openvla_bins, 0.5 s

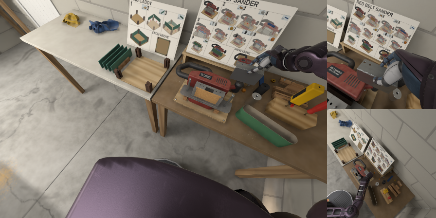R 368 -174 518, -37 26 89, 42 -81 41, 21, tips 12 16 104, 12 62 105, 5 38 52, -9 36 47, -18 35 43. Base. Head 19 61. Camera 626, 0 -48 -88

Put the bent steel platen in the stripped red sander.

47 154 116 121 128 139 19 128 128 128 128 128 128 128 128 128 128 128 128 128 128 128 128 128 128 128 128
